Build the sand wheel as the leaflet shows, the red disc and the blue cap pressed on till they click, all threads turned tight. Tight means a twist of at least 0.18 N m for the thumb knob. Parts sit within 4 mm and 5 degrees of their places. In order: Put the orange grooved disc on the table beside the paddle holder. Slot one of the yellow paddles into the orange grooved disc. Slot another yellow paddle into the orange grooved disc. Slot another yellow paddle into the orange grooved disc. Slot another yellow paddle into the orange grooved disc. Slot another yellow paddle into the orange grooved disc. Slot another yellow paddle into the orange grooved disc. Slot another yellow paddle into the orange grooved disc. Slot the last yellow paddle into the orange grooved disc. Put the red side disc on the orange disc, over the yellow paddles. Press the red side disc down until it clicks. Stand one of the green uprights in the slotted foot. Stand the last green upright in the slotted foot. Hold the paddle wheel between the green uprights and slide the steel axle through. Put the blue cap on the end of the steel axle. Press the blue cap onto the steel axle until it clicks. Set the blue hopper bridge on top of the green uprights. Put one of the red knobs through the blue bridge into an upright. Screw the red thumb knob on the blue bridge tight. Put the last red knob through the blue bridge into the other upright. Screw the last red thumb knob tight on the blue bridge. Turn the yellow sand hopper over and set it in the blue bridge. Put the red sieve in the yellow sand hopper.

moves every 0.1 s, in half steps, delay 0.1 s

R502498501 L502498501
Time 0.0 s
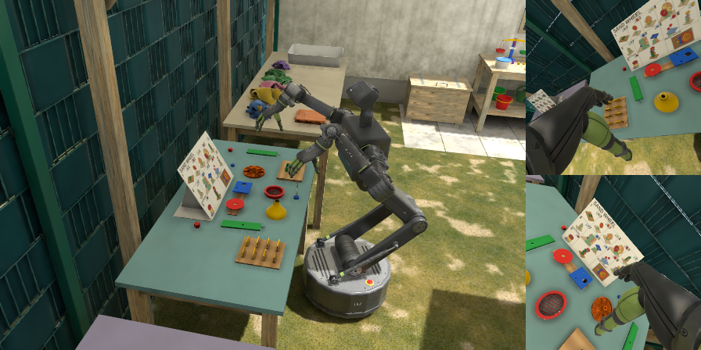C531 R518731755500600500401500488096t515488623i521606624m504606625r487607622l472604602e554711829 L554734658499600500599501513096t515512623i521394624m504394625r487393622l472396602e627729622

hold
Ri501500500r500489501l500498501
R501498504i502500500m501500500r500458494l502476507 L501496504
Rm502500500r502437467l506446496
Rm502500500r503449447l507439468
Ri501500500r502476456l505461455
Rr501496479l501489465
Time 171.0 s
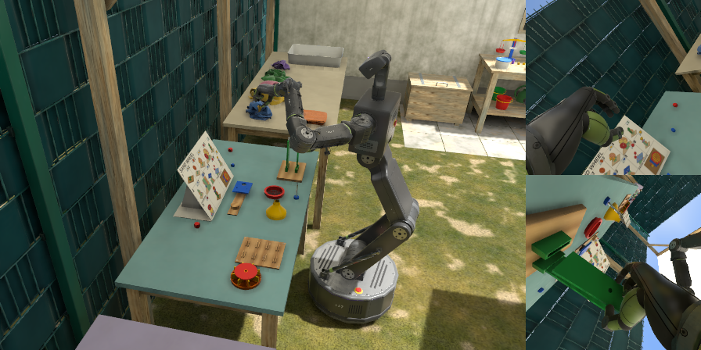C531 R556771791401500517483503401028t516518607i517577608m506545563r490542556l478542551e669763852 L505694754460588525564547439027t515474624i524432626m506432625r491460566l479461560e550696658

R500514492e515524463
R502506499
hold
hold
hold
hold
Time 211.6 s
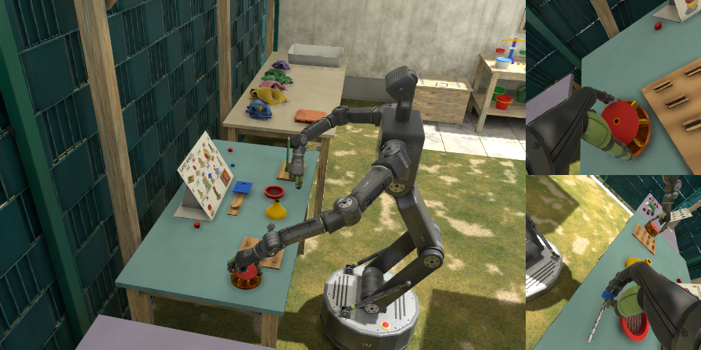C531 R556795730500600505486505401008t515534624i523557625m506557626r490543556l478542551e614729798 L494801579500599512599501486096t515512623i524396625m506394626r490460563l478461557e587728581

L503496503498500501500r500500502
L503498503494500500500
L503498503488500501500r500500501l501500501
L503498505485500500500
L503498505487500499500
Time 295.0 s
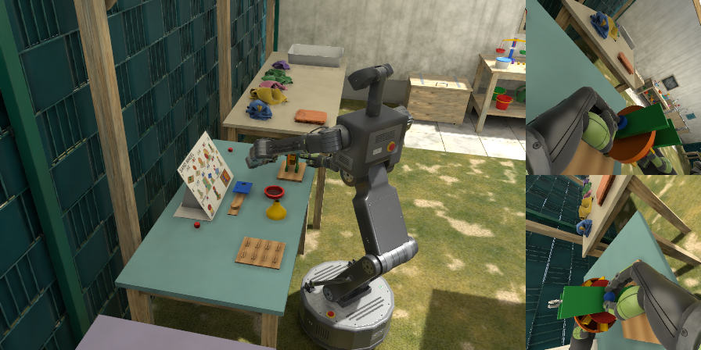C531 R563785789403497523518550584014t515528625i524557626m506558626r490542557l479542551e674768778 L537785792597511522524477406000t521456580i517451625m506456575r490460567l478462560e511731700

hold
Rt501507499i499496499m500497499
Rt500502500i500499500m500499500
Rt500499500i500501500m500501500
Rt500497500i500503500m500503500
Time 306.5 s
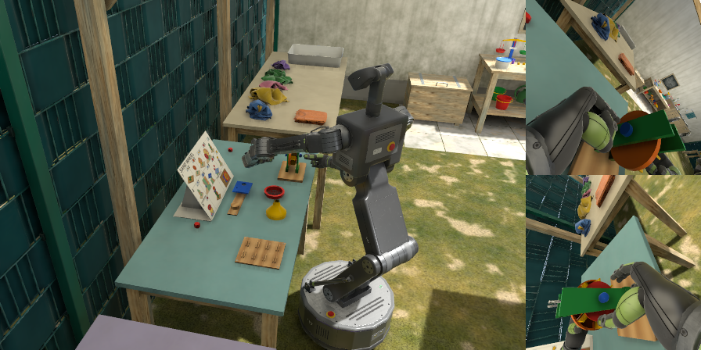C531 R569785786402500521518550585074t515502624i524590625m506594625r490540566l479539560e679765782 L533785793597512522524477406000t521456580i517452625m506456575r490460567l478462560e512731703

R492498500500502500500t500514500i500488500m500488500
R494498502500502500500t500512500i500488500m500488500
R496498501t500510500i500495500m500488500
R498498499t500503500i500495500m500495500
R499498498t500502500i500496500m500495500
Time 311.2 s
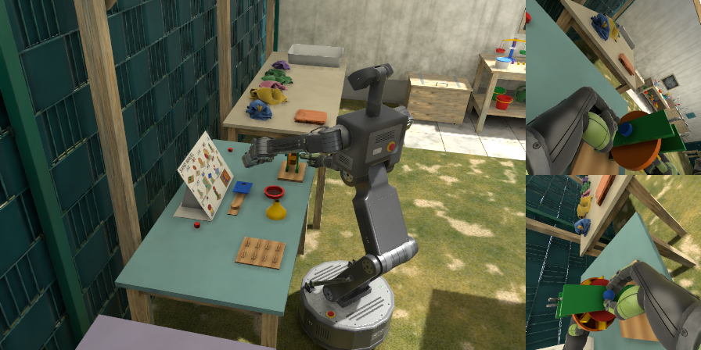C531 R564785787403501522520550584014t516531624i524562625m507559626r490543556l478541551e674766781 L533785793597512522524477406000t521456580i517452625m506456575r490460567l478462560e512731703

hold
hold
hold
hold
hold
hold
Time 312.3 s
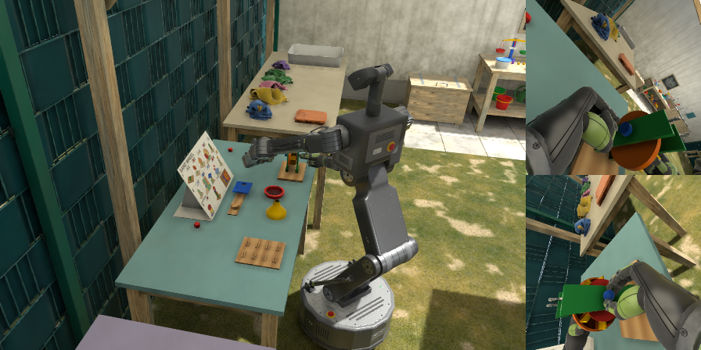C531 R564785787403501522520550584014t516531624i524562625m507559626r490543556l478541551e674766781 L533785793597511522524477406000t521456580i517452625m506456575r490460567l478462560e512731703

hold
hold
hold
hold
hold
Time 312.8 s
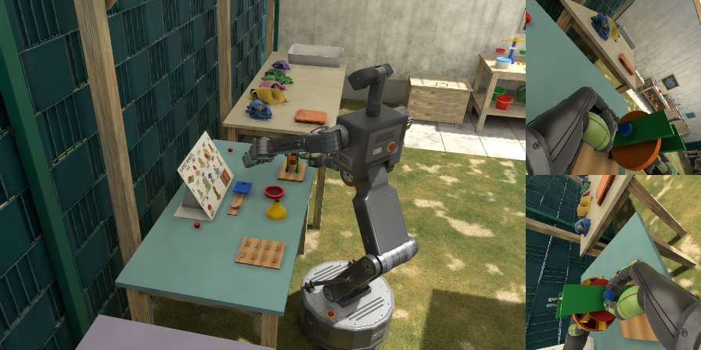C531 R564785787403501522520550584014t516531624i524562625m507559626r490543556l478541551e674766781 L533785793597512522524477406000t521456580i517452625m506456575r490460567l478462560e512731703

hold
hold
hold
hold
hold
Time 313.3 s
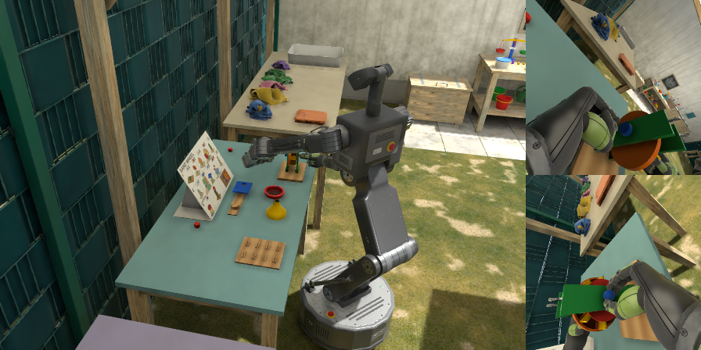C531 R564785787403501522520550584014t516531624i524562625m507559626r490543556l478541551e674766781 L533785793597511522524477406000t521456580i517452625m506456575r490460567l478462560e512731703

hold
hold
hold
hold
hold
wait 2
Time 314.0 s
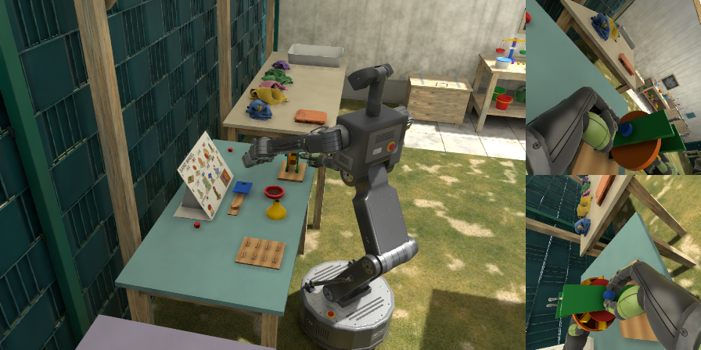C531 R564785787403501522520550584014t516531624i524562625m507559626r490543556l478541551e674766781 L533785793597511522524477406000t521456580i517452625m506456575r490460567l478462560e512731703

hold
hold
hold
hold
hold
R506498498 L503498497506498498500
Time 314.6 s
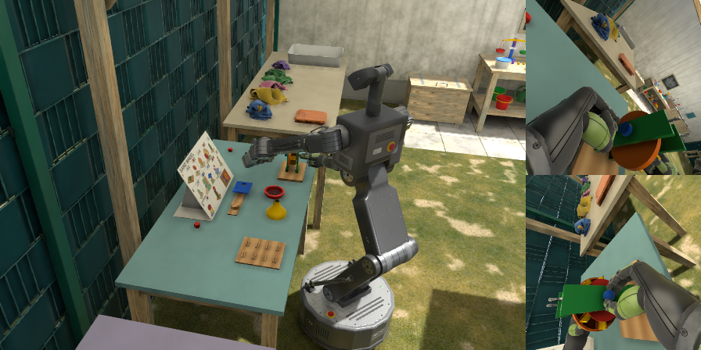C531 R564785787403501522520550584014t516531624i524562625m507559626r490543556l478541551e674766781 L533785793597511522524477406000t521456580i517452625m506456575r490460567l478462560e512731703

R508498498 L505498497512498497500
R512498497 L507500496520498497500
R514498498 L509502495526498495500
R514498498 L509502495529496494500
R510498497m499494497 L507500496529496494500
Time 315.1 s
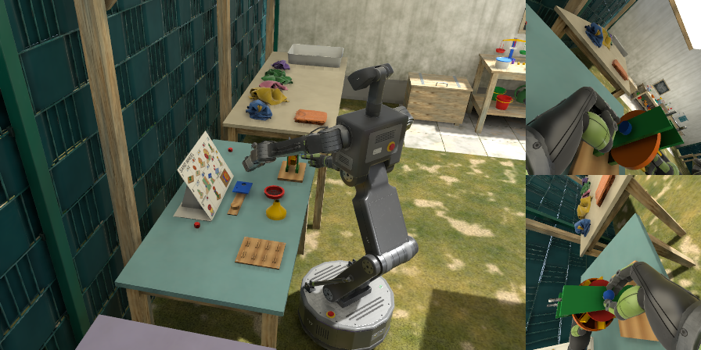C531 R566785787403501522520550584014t516531624i524562625m507559626r490543556l478541551e676766781 L533785793597505524525489404000t521456580i517452625m506456575r490460567l478462560e514737702

R506498498 L507500496524496496500
L505500497515498496500
L503498497508498498500
hold
hold
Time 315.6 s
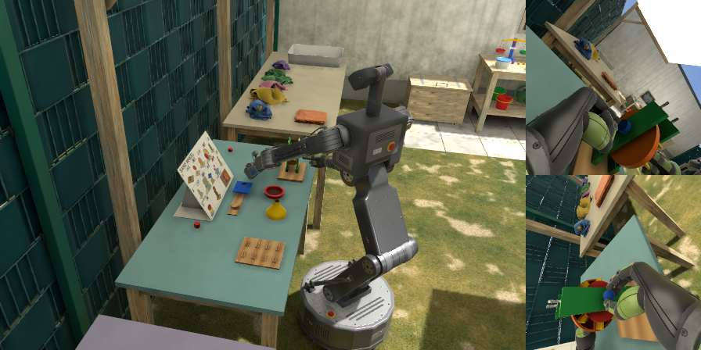C531 R567785787403501522520550584014t516531624i524562625m506559625r490543556l478541551e677766781 L534786792596497527527506404000t521456580i517452625m506456575r490460567l478462560e519744704

hold
hold
hold
Le505512495
L504496499e508522490
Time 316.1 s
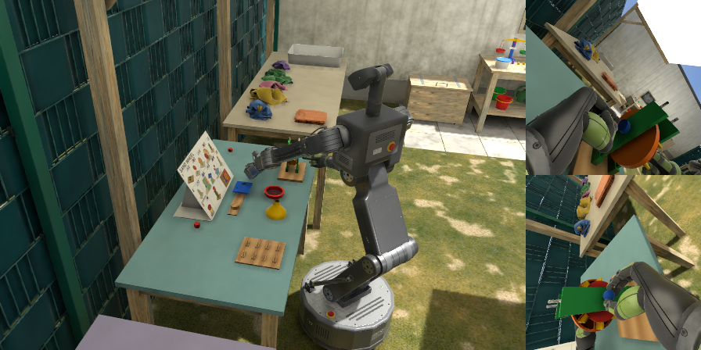C531 R567785787403501522520550584014t516531624i524562625m506559625r490543556l478541551e677766781 L534785792596497527527506404000t521456580i517452625m506456575r490460567l478462560e519744703

Le512524491
Le510522491
Le513528488
Le514526492
L502496499e514522496
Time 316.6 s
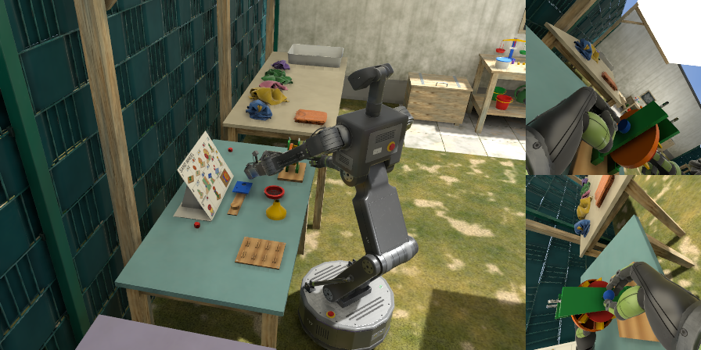C531 R567785787403501522520550584014t516531624i524562625m506559625r490543556l478541551e677766781 L535785792596497527528506404000t521456580i517452625m506456575r490460567l478462560e522750699

Rt499509498m500496498 Le516522500
Le516522500
Le520526499
Le520524499
Le519520503
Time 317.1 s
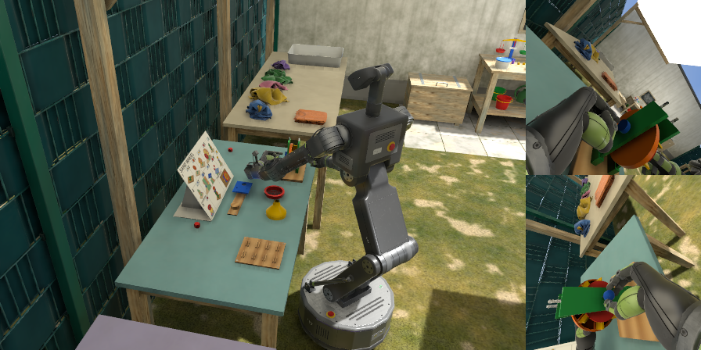C531 R567785787403501522520550584014t515531624i524562625m506559625r490543556l478541551e677766781 L534786792596497527528506404000t521456580i517452625m506456575r490460567l478462560e526755698

Le522520504
L502496499e520518507
Le520516507
Le521516509
Le519514509
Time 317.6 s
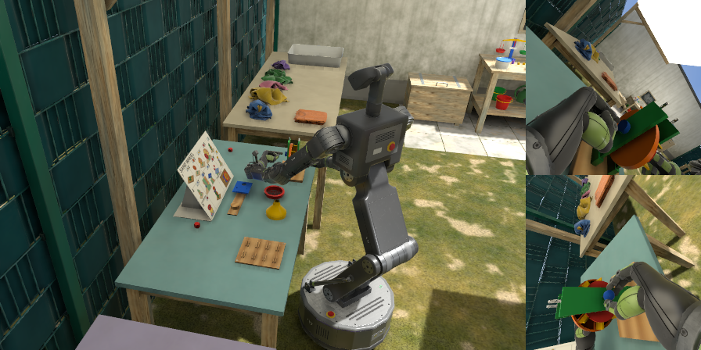C531 R567785787403501522520550584014t515531624i524562625m506559625r490543556l478541551e677766781 L534785792596497528528506404000t521456580i517452625m506456575r490460567l478462560e531761698

hold
hold
hold
hold
Le508504508
Le515508510
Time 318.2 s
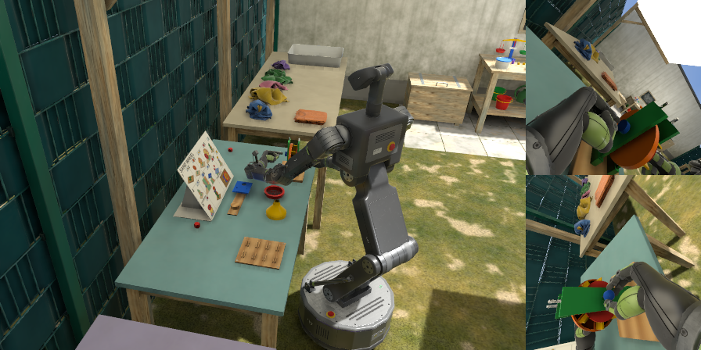C531 R567785787403501522520550584014t515531624i524562625m506559625r490543556l478541551e677766781 L534785792596497527528506404000t521456580i517452625m506456575r490460567l478462560e534762698

Le516508512
hold
hold
hold
R499500498500498500500 L508498498
R498500501 L514500496502500499500
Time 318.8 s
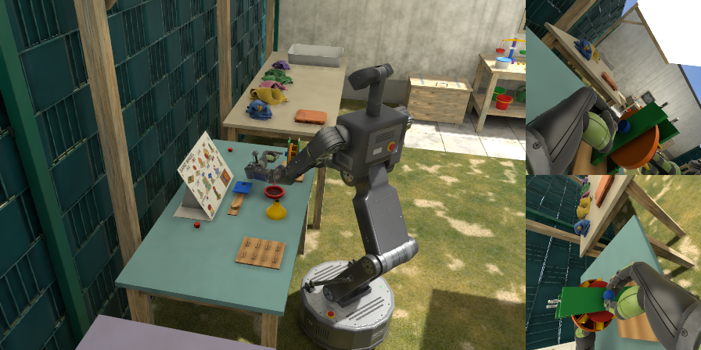C531 R567785787403501522520550584014t515531624i524562625m506559625r490543556l478541551e677766781 L535786792596497527528506404000t521456580i517452625m506456575r490460567l478462560e537764700

R497498503500496500500e497492511 L517500495
R496498501500496500500 L517498495
L511498495
R502498499500498500500 L508498498
R500498500
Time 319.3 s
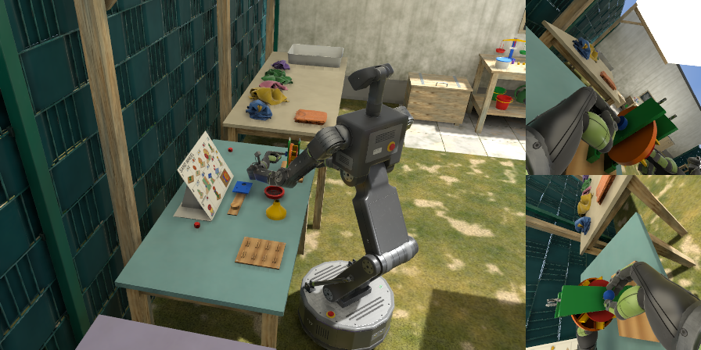C531 R566785787402501520517550585014t515531624i524562625m506559625r490543556l478541551e676765782 L538786792596497527528507404000t521456580i517452625m506456575r490460567l478462560e538766697

L504498499
R498498501
R496498499
R496498499
R496498499t501509498i499495499m500496499
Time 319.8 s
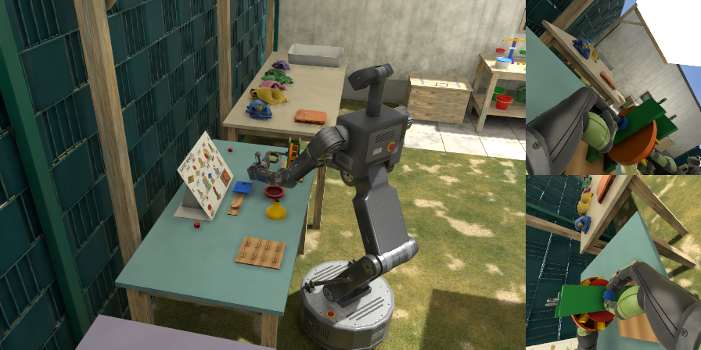C531 R566785787402501519517550585014t515531624i524562625m506559625r490543556l478541551e676765782 L538786792596496527528507404000t521456580i517452625m506456575r490460567l478462560e538766697

R494498500
R494498500
hold
R500498500
hold
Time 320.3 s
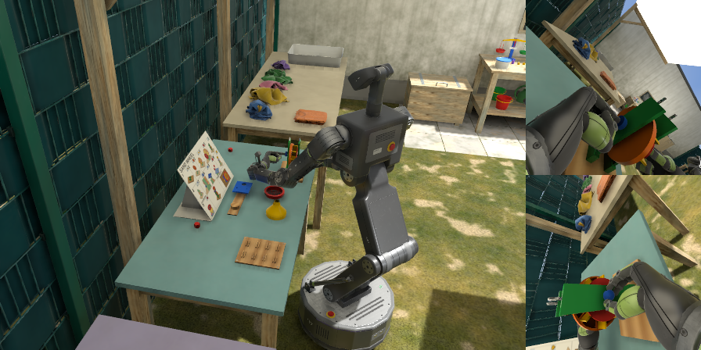C531 R564785787402501519517550585014t516531624i524562625m506559625r490543556l478541551e675765782 L538786792596496527528507404000t521456580i517452625m506456575r490460567l478462560e538766697

hold
hold
Li500501500
Rt500507498i499497499m500497499
Rt500502500i500499500m500499500
Rt500499500i500501500m500501500
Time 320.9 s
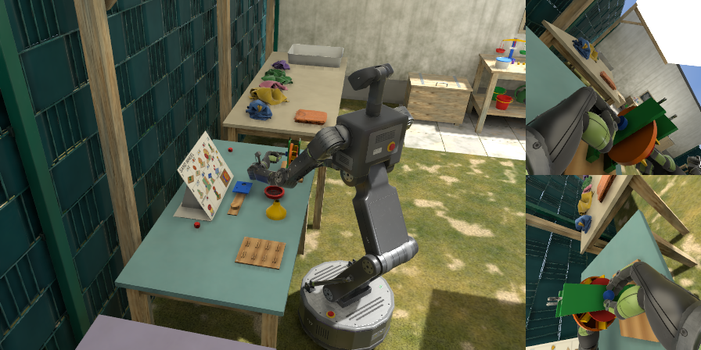C531 R564785788402501519517550585015t516531624i524562625m506559626r490543556l478541551e675765782 L538786792596496527528507404000t521456580i517453624m506456575r490460567l478462560e538766697

Rt500497500i500503500m500503500
Rt500495500i500505500m500505500 Li500499500
Rt500492500i500509500m500511500r500498503l500499501 L499496498
R504498499t500495500i500506500m500509500r500496505l501498505 Li500498501
R515496496r500499505l501499504
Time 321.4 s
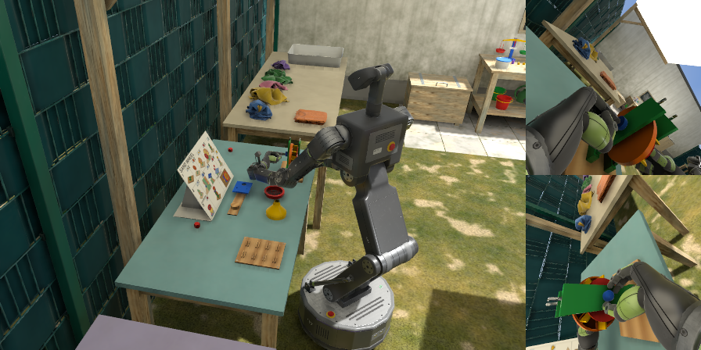C531 R564785788402501519517550585029t516524625i524569625m506568626r490542557l478541552e675765782 L538786792596496527528507404000t521456580i518454624m506456575r490460567l478462560e538766697

R531496494r500499503 L500498500i500498501
R537498492r500500502l500500502
R535498493r500500502
R521498494r500500502l500500502
Rr500500502
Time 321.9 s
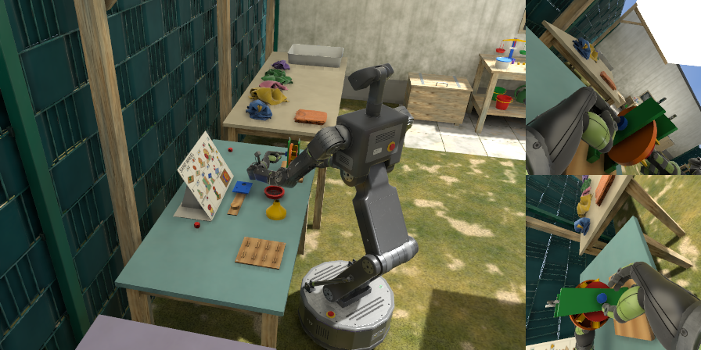C531 R572785786402501519517550585033t516523625i524570625m506571626r490541563l478540557e681765782 L538786792596497527528507404000t521456580i518452625m506456575r490460567l478462560e538766697

R502498499r500500502l500500502
Rt499500500r500500502
Rt500501500i500501500r500500502
Rt515506500i501511501m500505501r500500502l501500501
Rt539525493i502533497m500526503r500499516l501499506
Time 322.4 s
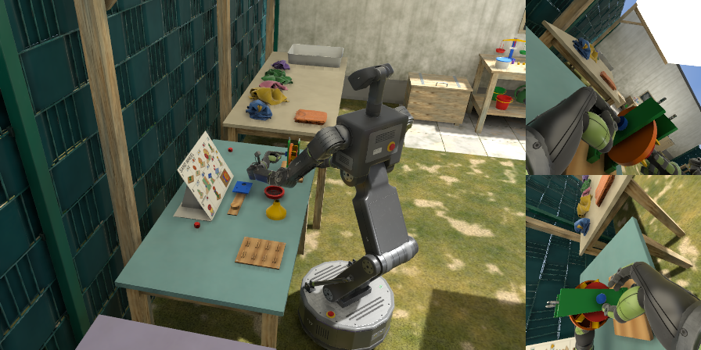C531 R572785786402501519517550585033t516523625i524571625m506571626r490540566l478540559e682764782 L538786792596496527528507404000t521456580i518452625m506456575r490460567l478462560e538766697

Rt550544477i502554486m500550499r497525548l497508531
Rt536559462i502557474m499570479r492576548l488541544
Rt503560455i501539475m498555474r493598518l479576524
Rt486542468i500518485r496580483l483570499
Rt488520484i500507493
